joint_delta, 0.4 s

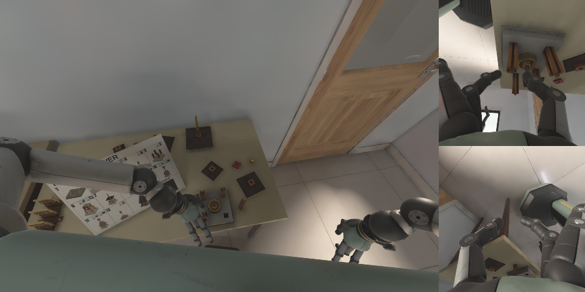R joints 68 85 -118 119 -44 -23 -49, 262 -421 113, 0 1 -100, -96 28 0, 30, tips 0 -25 145, 23 101 131, 0 23 146, -23 100 131. L joints 60 51 -112 125 -31 -34 -25, 304 88 126, 10 -40 -91, 96 27 -1, 37, tips 0 28 145, 23 -103 129, 0 -26 147, -23 -101 130. Torso joints 913. Base. Camera 125 6 849, 57 5 -82, 9 -100 0

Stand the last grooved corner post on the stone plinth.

R500500500499500501500499t500500500i500502498m500500500r500503497 L546320575470234463924501t500500500i500500500m500500499r500498498 B500500500
